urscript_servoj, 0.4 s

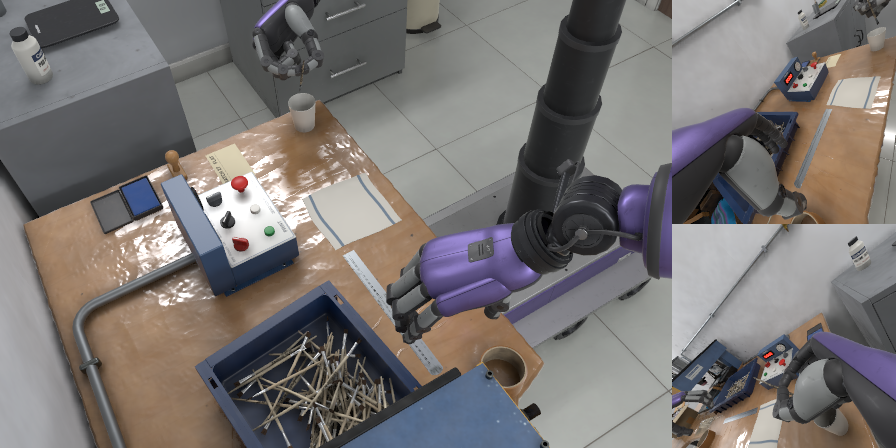R joints 9 68 -54 108 32 16 102, 576 -298 194, 8 96 -26, 99 -12 -12, 0, tips 28 71 196, 32 92 198, 11 78 113, -18 74 100, -38 72 91. L joints 60 67 -88 117 48 -38 30, 631 360 157, 0 0 -100, -82 57 0, 112, tips 26 -13 218, 37 -151 219, 7 -151 219, -22 -152 213, -48 -156 191. Torso joints 639. Camera 1043 774 1129, -27 -55 -79, -87 50 -5
servoj([0.1634, 1.1943, -0.9411, 1.8857, 0.5644, 0.2731, 1.7841]) # right
rq_move(255) # right
set_thumb([0.028, 0.071, 0.196]) # right
set_index([0.032, 0.092, 0.198]) # right
set_middle([0.011, 0.078, 0.113]) # right
set_ring([-0.018, 0.074, 0.100]) # right
set_little([-0.038, 0.072, 0.091]) # right
servoj([1.0497, 1.1691, -1.5379, 2.0479, 0.8347, -0.6672, 0.5276]) # left
rq_move(85) # left
set_thumb([0.026, -0.013, 0.218]) # left
set_index([0.037, -0.151, 0.219]) # left
set_middle([0.007, -0.151, 0.219]) # left
set_ring([-0.022, -0.152, 0.213]) # left
set_little([-0.048, -0.156, 0.191]) # left
set_torso([0.639])

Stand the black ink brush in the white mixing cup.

servoj([0.1849, 1.1212, -0.9864, 1.7919, 0.5396, 0.3542, 1.7964]) # right
set_thumb([0.029, 0.074, 0.195]) # right
set_index([0.033, 0.088, 0.196]) # right
set_ring([-0.018, 0.075, 0.100]) # right
set_little([-0.037, 0.072, 0.091]) # right
set_ring([-0.022, -0.153, 0.213]) # left
